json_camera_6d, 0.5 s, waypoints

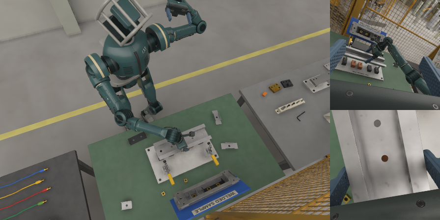R 108 185 1154, 33 27 90, 39 83 -39, 104. L 82 -483 1045, 16 91 -38, -92 0 -38, 110. Base. Camera 2067, 3 -46 -89
{"right": {"position": [0.108, 0.185, 1.154], "rotation": [0.859, -0.483, -0.170, 0.391, 0.832, -0.393], "gripper": 0.104}, "left": {"position": [0.082, -0.483, 1.045], "rotation": [0.347, -0.414, -0.842, -0.924, 0.002, -0.382], "gripper": 0.110}, "base": [0.000, 0.000, 0.000]}

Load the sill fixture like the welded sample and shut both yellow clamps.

{"right": {"position": [0.100, 0.191, 1.154], "rotation": [0.850, -0.490, -0.192, 0.385, 0.827, -0.409], "gripper": 0.094}, "left": {"position": [0.081, -0.484, 1.045], "rotation": [0.346, -0.414, -0.842, -0.924, 0.002, -0.382], "gripper": 0.110}, "base": [0.000, 0.000, 0.000]}
